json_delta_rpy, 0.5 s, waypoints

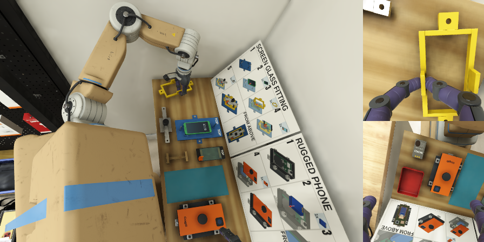R 276 -209 303, 0 0 -100, 0 100 0, 126, tips 0 -74 146, 0 74 147. L 410 422 42, 0 0 -100, -6 100 0, 0, tips 0 8 145, 0 -8 146. Base. Camera 139 -49 792, 26 38 -89, 93 -36 12

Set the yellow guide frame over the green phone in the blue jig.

{"right": {"position": {"x": -0.1, "y": -0.2, "z": 0.0}, "rotation": {"roll": 0.1, "pitch": -0.1, "yaw": 0.0}}, "left": {"position": {"x": 3.3, "y": -85.3, "z": 38.1}, "rotation": {"roll": 0.3, "pitch": 0.2, "yaw": -6.4}, "thumb": {"thumb_x": 0.0, "thumb_y": -19.6, "thumb_z": -11.1}, "index": {"index_x": 0.0, "index_y": 29.0, "index_z": -16.9}}, "base": {"forward": 0.5, "left": 0.0, "turn_left": -0.1}}
